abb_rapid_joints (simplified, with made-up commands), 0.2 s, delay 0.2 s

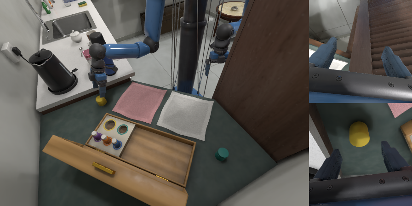R joints 50 7 107 0 -92 0, 384 -574 101, 25 -29 -92, 76 65 1, 82. L joints -45 -30 137 -10 -97 42, 254 100 77, 26 0 -97, 0 100 0, 94. Torso joints 761. Base. Camera 906 -193 673, -59 -9 -80, -3 100 -9
T_ROB_R: MoveAbsJ [49.8,7.0,107.5,0.3,-92.1,0.2], v10, fine, tool0;
T_ROB_R: g_MoveTo 82.2;
T_ROB_L: MoveAbsJ [-44.5,-29.8,137.4,-10.4,-96.9,42.5], v10, fine, tool0;
T_ROB_L: g_MoveTo 94.0;
Set_torso [761.2];
Set_base [0.0,0.0,0.0];

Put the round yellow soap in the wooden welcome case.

T_ROB_R: MoveAbsJ [50.3,6.6,107.8,0.3,-92.1,0.0], v10, fine, tool0;
T_ROB_L: MoveAbsJ [-44.7,-29.9,137.5,-10.5,-96.8,42.6], v10, fine, tool0;
Set_base [0.0,0.1,0.0];
